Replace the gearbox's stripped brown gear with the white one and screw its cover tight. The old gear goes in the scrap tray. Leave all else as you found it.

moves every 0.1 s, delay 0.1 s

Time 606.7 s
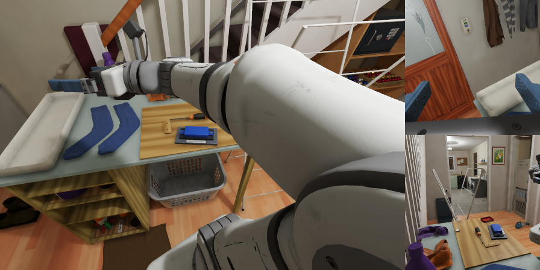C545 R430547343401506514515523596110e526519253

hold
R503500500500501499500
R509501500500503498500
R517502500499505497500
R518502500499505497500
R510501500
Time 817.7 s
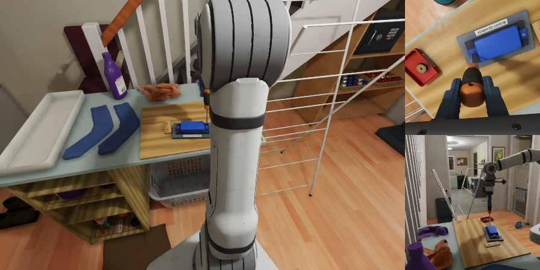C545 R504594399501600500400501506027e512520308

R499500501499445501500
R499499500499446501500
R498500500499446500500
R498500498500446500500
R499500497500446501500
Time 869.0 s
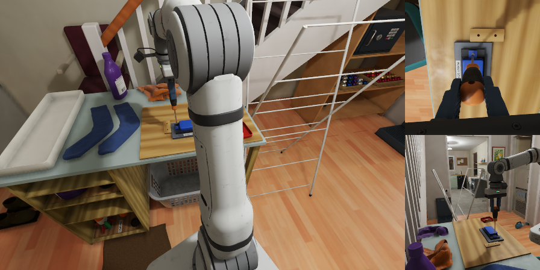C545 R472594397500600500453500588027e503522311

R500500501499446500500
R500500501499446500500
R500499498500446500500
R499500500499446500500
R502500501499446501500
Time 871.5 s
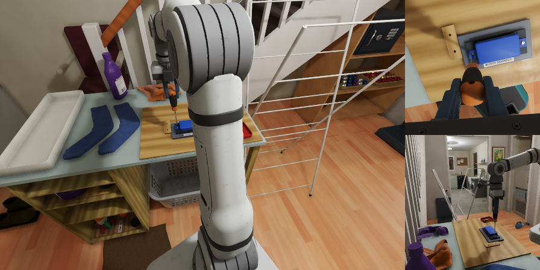C545 R471595398500600500600500491027e503522312

R500504499501555500500
R501504500500556500500
R500504500500556500500
R500504500500555500500
R499504500500555499500
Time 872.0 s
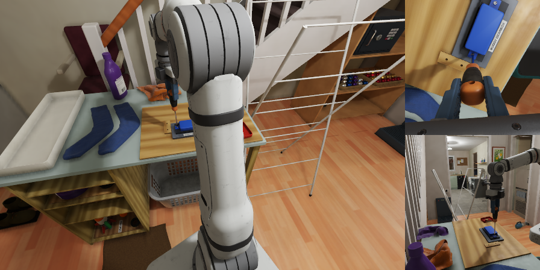C545 R472595398500600501548501412027e503522311

R499504500500555499500
R500504499500555500500
R500504500500556500500
R500504500500556500500
R500504499500555500500
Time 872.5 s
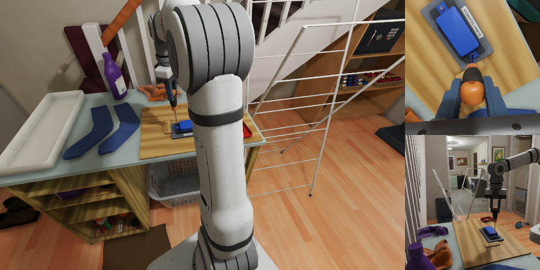C545 R471595398500600501453501411027e503522312

R500504499500555500500
R500504499500556500500
R500504499500556500500
R500504499500555500500
R499504499500555500500
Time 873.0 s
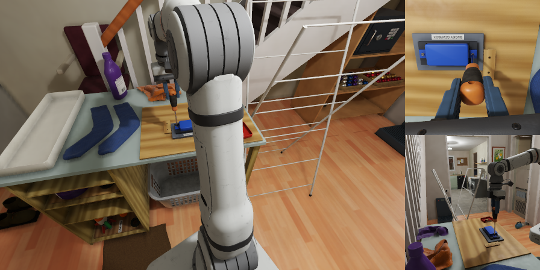C545 R472595398500600501401500490027e503522311

R499504501499556500500
R499504500500556500500
R501504500500555501500
R499504499501555500500
R499504500500555500500
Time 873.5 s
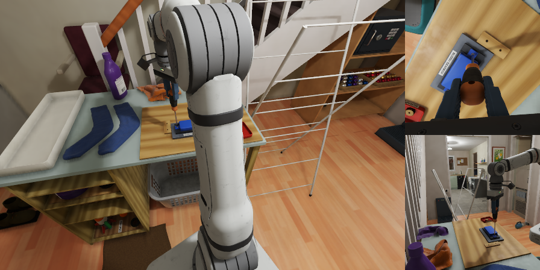C545 R472595398500600501437499577027e503522311

R499504500500552500500
R501504500500534501500
hold
hold
hold
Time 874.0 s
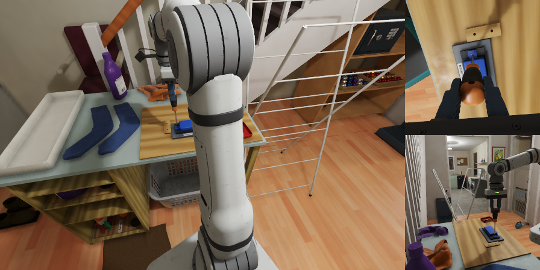C545 R472595398500600501490499599027e503522311

R499500500
R499496499500498500500
R499495500499479500500
R501497500499459501500
R501500501499448501500
R500500499500446500500
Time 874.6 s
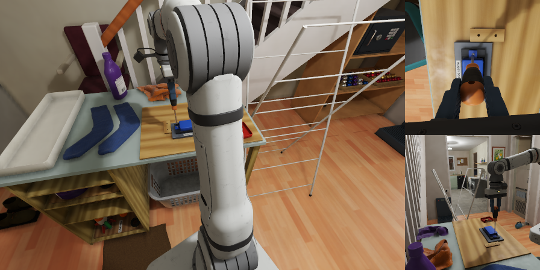C545 R472594397500600500453500588027e503522311

R500499499500446500500
R500499500499446500500
R500500500499446500500
R499500500499446500500
R500500500499446500500
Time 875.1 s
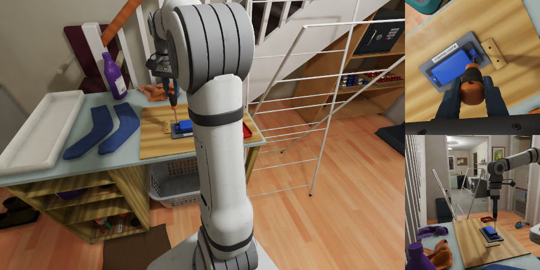C545 R471594397500600500400500509027e503522311

R502500501499446501500
R502500500500446501500
R501499500500445501500
R499499499500445500500
R499500501499446500500
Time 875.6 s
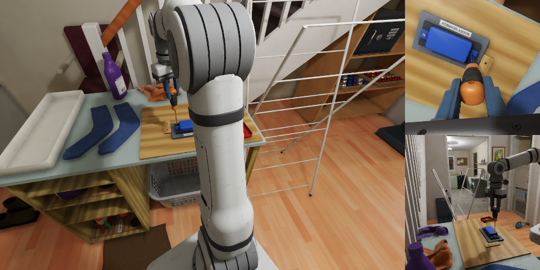C545 R472594398500600500438500422027e503522311

R500500501499446500500
R500500501499446500500
R500500499500446500500
R500500499500446501500
R500499501499446501500
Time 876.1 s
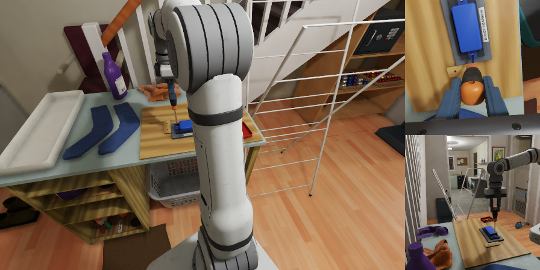C545 R472594398500600500531500405027e503522311

R499499501499446500500
R499500499500445500500
R501500499500445501500
R501499501499446501500
R499501501499450500500
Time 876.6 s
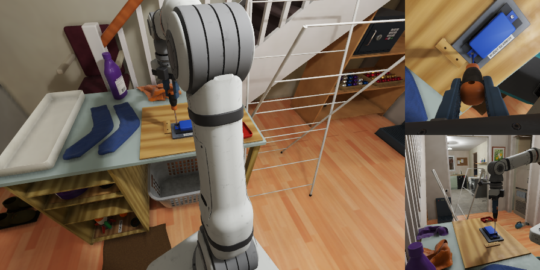C545 R472594398500600500596500473027e503522312

R499504499500468500500
R500507499500487500500
R500505500
hold
R500504500
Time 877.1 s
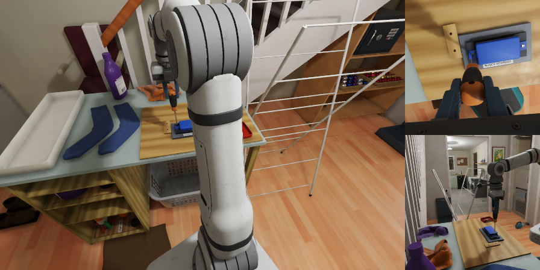C545 R471595398500600500599500512027e503522312

hold
R501504499500504501500
R500504500500523500500
R500504500500543500500
R500504500500553500500
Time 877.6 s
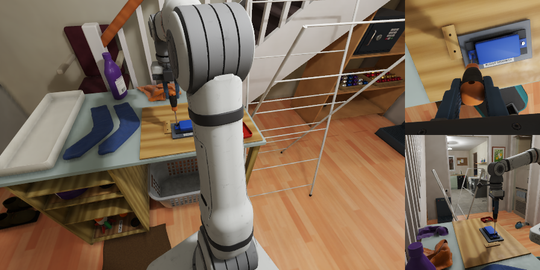C545 R471595398500600501600500491027e503522312

R501504500500555500500
R501504500500555500500
R501504500500555500500
R499504500500555499500
R499504500500556499500
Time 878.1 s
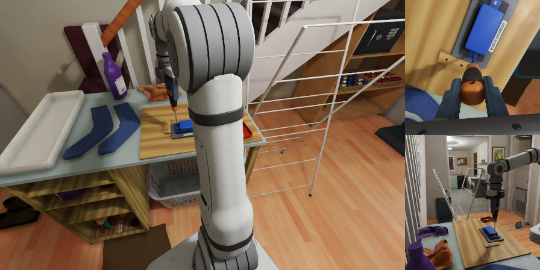C545 R472595398499600501548501413027e503522312

R501504499500556500500
R501504500500555500500
R500504499500555500500
R499504499500555499500
R501504499500556500500
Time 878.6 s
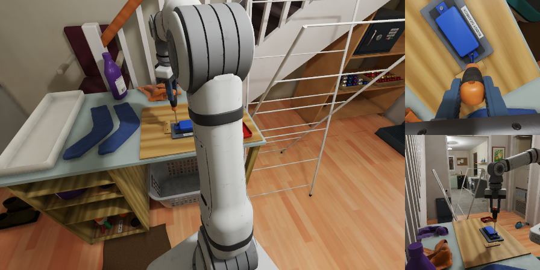C545 R472595398500600501454501411027e503522311

R500504499500556500500
R500504501499555500500
R500504499500555500500
R500504499500556500500
R500504499500556500500
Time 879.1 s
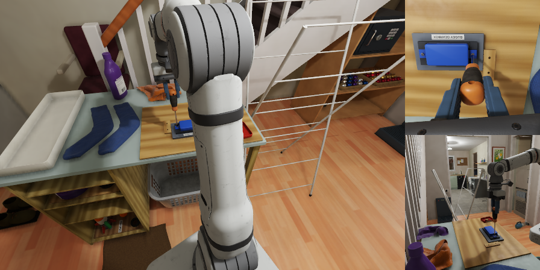C545 R472595398500600501401500490027e503522311

R500504500499555500500
R499504499500555500500
R500504499500555500500
R499504499500555500500
R499503501499556500500
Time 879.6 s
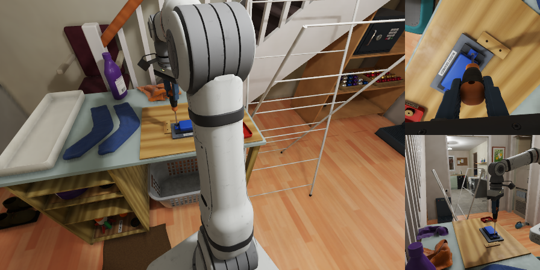C545 R472595397500600501436499577027e503522311

R500503501499552500500
R499503499500534500500
hold
R499503499
hold
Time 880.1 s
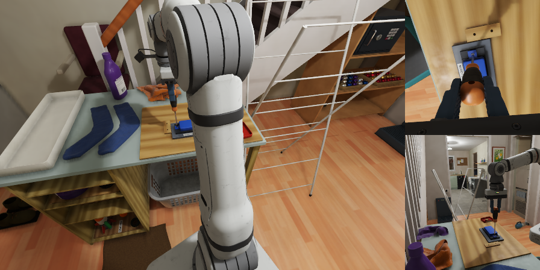C545 R471595397501600501490499600027e503522311

hold
R500499500
R501496500499497501500
R501495500499479501500
R499497500499459500500
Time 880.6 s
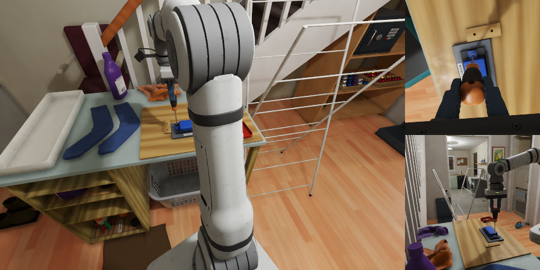C545 R472594397500600500485500599027e503522311

R499499499500448500500
R500500499500446500500
R501499500499446500500
R500500500499446500500
R500500500499446500500
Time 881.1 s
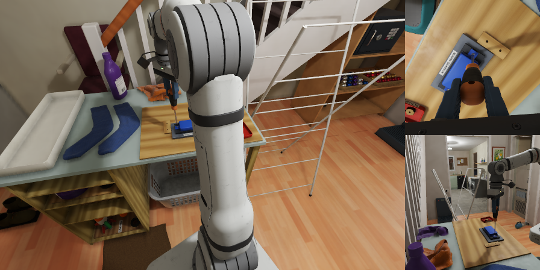C545 R471594397500600500412500547027e503522311

R502499500499446501500
R502500501499446501500
R500501501499446500500
R499500500500446500500
R499499500500445500500
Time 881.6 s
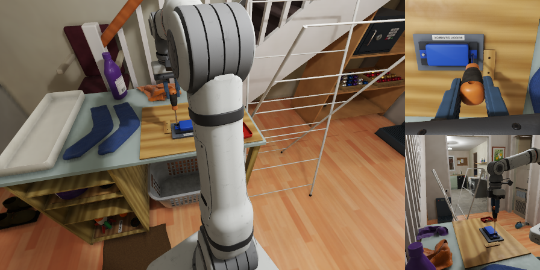C545 R472594397500600500417500444027e503522311

R501499501499445501500
R500500500499446500500
R500500499500446500500
R499500499500446500500
R501499501499446501500
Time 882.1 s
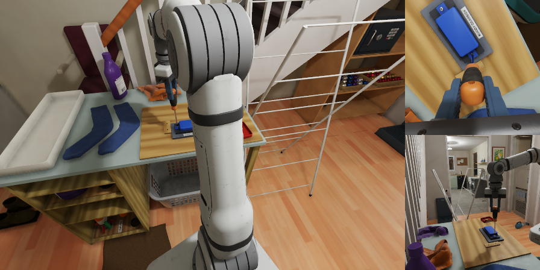C545 R472594397500600500492500400027e503522311

R501500501499446501500
R499500501499446500500
R499499499500446500500
R499500499500445500500
R501500500499445501500
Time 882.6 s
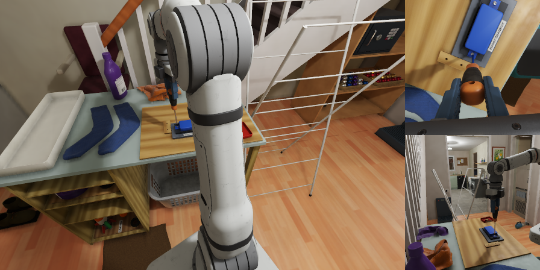C545 R472594398500600500578500438027e503522311

R500500501499446501500
R499501501499450500500
R499504499500468500500
R499507499500487500500
R500506500
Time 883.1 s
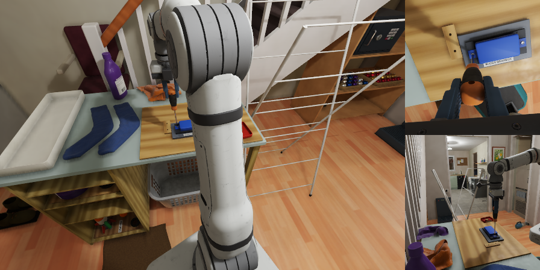C545 R471595398500600500599500511027e503522312

R500504500
hold
hold
R500504500500523500500
R501504501500544500500
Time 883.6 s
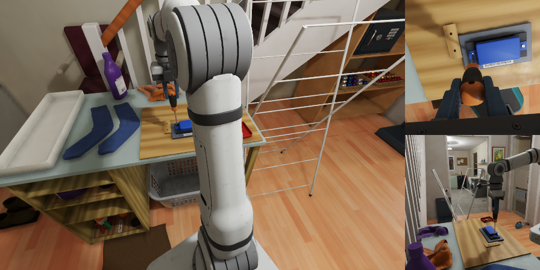C545 R471595398500600500600500509027e502522312

R501504501500554500500
R501504499501555500500
R501504499501556500500
R501504500500556500500
R501504499500555500500
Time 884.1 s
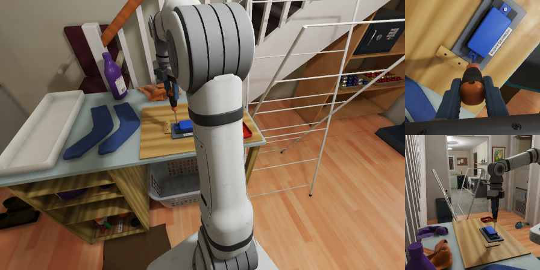C545 R472595398500600501564501424027e503522312

R500504500500555499500
R500504499500556499500
R501504500499556500500
R501504499500555500500
R501504499500555500500
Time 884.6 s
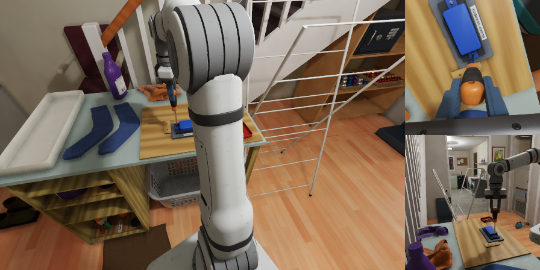C545 R472595398500600501472501404027e503522311

R499504500499555499500
R499504500499556499500
R500504499500556500500
R500504498501555500500
R500504499500555500500
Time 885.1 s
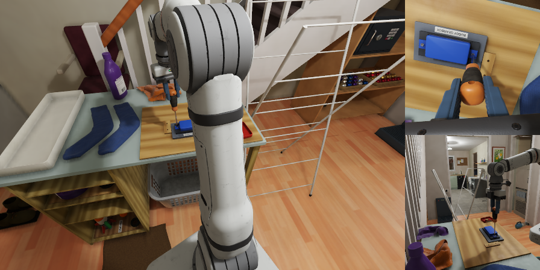C545 R472595398500600501404500471027e503522311

R500504500499556500500
R499504499500556500500
R500504500500555500500
R499504500500555500500
R499504500500556500500
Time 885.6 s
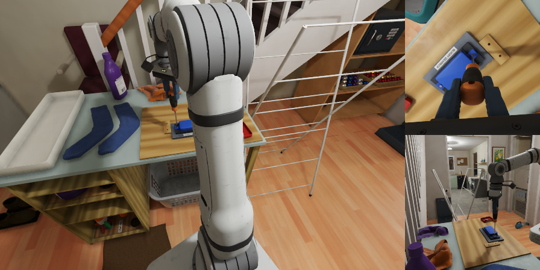C545 R472595398500600501422500563027e503522311

R500504500500556500500
R500504500500552500500
R499504500500534500500
R500504499500515500500
hold
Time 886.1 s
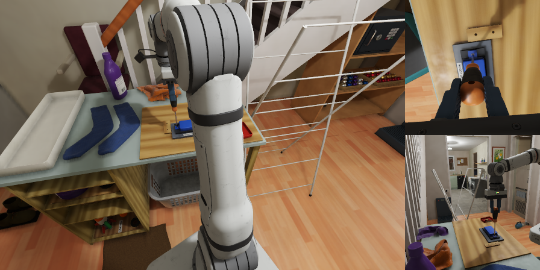C545 R471595398501600501488500599027e503522311

hold
R500500500
R499496501499498500500
R499495500499480500500
R499497498500460500500
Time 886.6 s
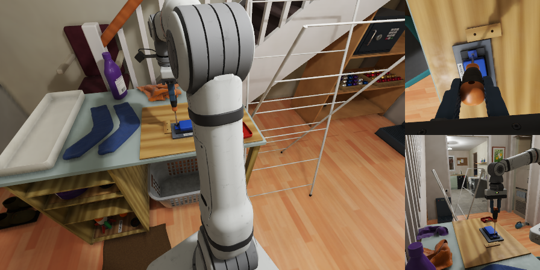C545 R471594397500600500485500599027e503522311

R501499499500449501500
R502500500499446501500
R501500500499445500500
R500500501499446500500
R500499501499446500500
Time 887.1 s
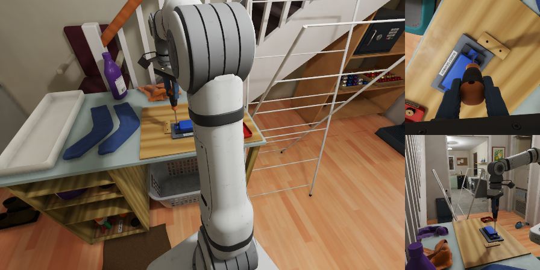C545 R471594397500600500411500547027e503522311

R500500501499446500500
R500500499500446500500
R502500499500446501500
R502499501499445501500
R500500501499445500500
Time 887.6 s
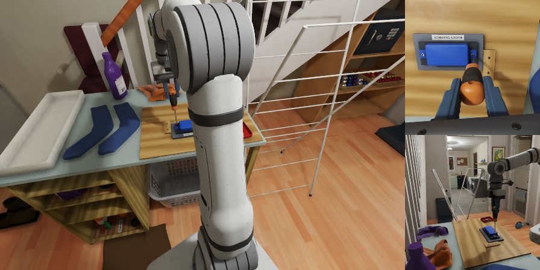C545 R472594397500600500412500452027e503522311

R499500500500446500500
R499499499500446500500
R500499501499446500500
R500500501499446500500
R501500501499446501500
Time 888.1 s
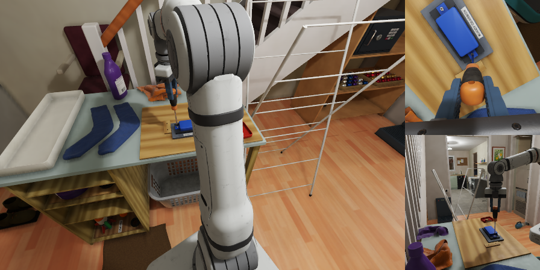C545 R472594398501600500492500400027e503522311

R501500499500446501500
R499500500500446500500
R499500499500446500500
R499499500499445500500
R500499501499445501500
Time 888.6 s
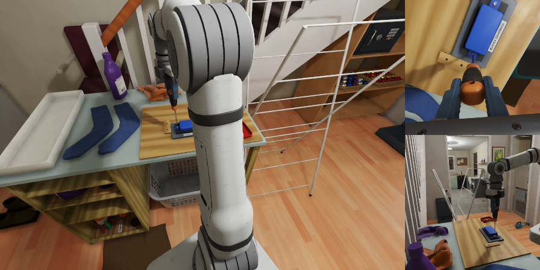C545 R472594398500600500584500446027e503522311

R500500501499446501500
R499501499500450500500
R499504499500468500500
R500506499500487500500
R501506500
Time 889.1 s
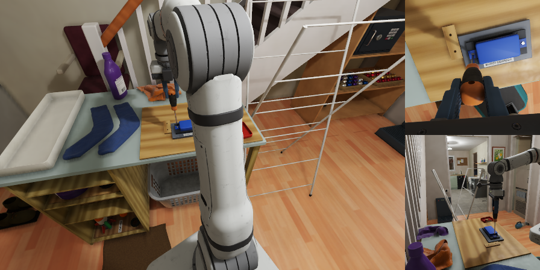C545 R471595398500600500599500511027e503522311

hold
hold
R500504500500522500500
R501504501500544500500
R501504501500555500500
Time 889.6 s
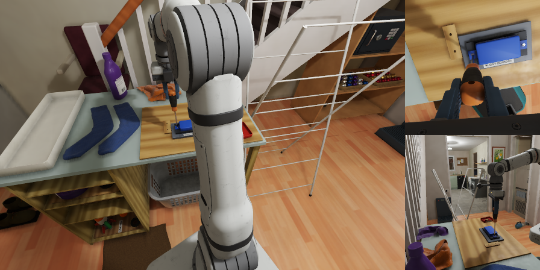C545 R471595398500600501600500493027e503522312

R501504500500555500500
R500504500500543499500
R500500500500486500500
hold
hold
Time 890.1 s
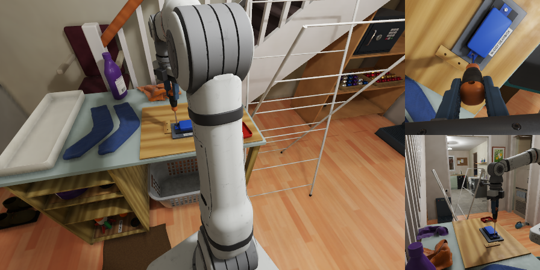C545 R472595398500600500591500458027e503522311

R500500500500499500500
R500500500500498500500
R500499500500498500508
R500498500
R500495500
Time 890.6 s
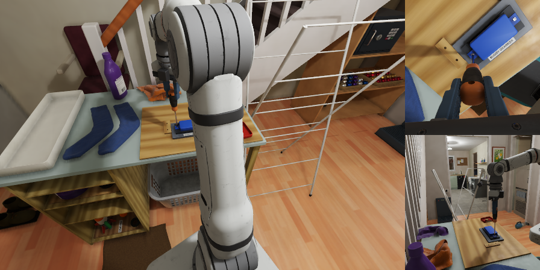C545 R472595398500600500591501459027e503522311

R500491500
R501487501500501501500
R500484502500505501500
R502487502500512502500
R505493503499519504500
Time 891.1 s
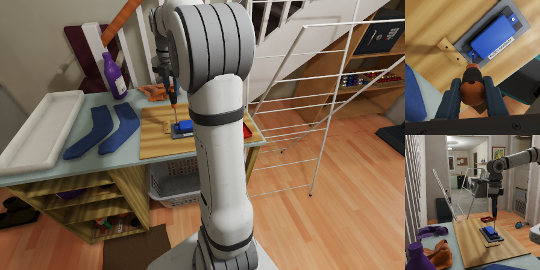C545 R472591399499600500589501455027e503522312

R506494505498525505500
R505494506497530505500
R505496506497532505500
R507497507496533506500
R507498508495533506500
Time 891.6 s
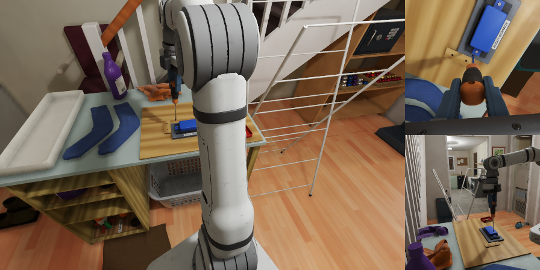C545 R475588401489599499556505417027e506522313

R505499509494532505500
R505498508494532505500
R505498507494532505500
R507500507493532506500
R506502509491532506500
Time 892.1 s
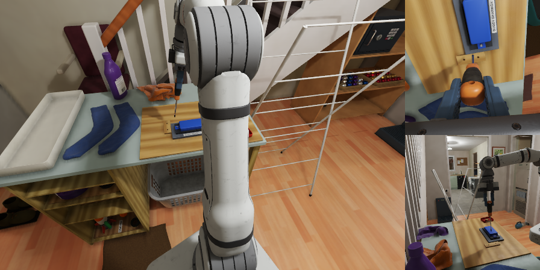C545 R477587406477597497500497400027e508523316

R505502510490532505500
R504502508490532505500
R504502509489531505500
R505504509488531505500
R505506510487531505500
